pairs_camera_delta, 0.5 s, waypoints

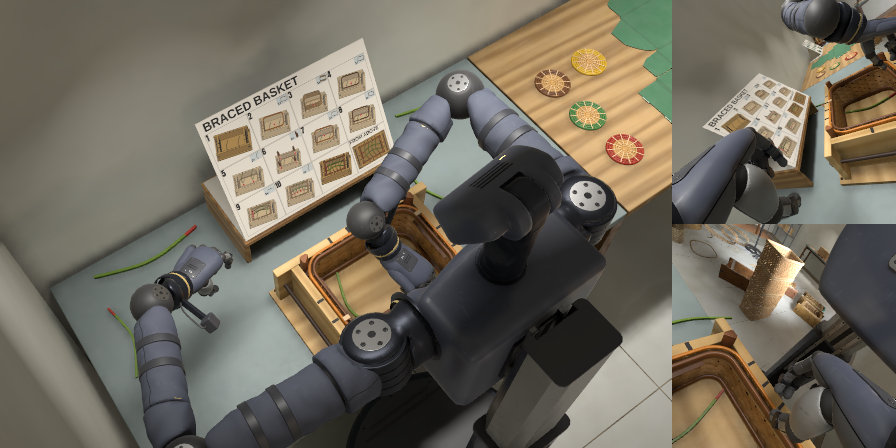R 160 123 1634, 3 49 87, 85 44 -28, 20, tips 15 30 124, 24 64 126, 6 65 125, -10 41 65, -21 39 60. L -226 103 1559, 15 25 96, -46 87 -16, 22, tips 15 -21 124, 15 -73 125, 6 -43 74, -10 -41 66, -21 -39 59. Base. Camera 2410, 0 -52 -86

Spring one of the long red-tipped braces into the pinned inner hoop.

R: position x=+0 y=-7 z=-10 rotation rx=+0.1 ry=+0.1 rz=-0.1 grip=+1 thumb thumb_x=+0 thumb_y=+0 thumb_z=+0 index index_x=+0 index_y=+0 index_z=+0 middle middle_x=+0 middle_y=+0 middle_z=+0 ring ring_x=+0 ring_y=+0 ring_z=+1 little little_x=+0 little_y=+0 little_z=+0 | L: position x=+0 y=+0 z=+0 grip=+1 thumb thumb_x=+0 thumb_y=+0 thumb_z=+0 index index_x=+0 index_y=+0 index_z=+0 middle middle_x=+0 middle_y=+0 middle_z=+0 ring ring_x=+0 ring_y=+0 ring_z=+0 little little_x=-1 little_y=+0 little_z=+0 | base forward=+0 left=+0 turn_left=+0.0
